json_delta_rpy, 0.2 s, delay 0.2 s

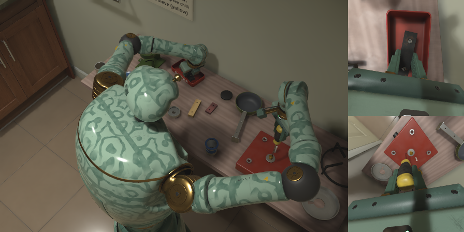R 466 -218 274, 1 0 -100, 24 97 0, 28. L 513 385 21, 2 38 -92, 100 -8 -1, 25. Base. Camera -176 -598 1308, 31 51 -81, 83 -56 -4

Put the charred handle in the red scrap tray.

{"right": {"grip": 0.00}, "left": {"position": {"x": 0.5, "y": -0.5, "z": 7.0}, "grip": 0.32}}
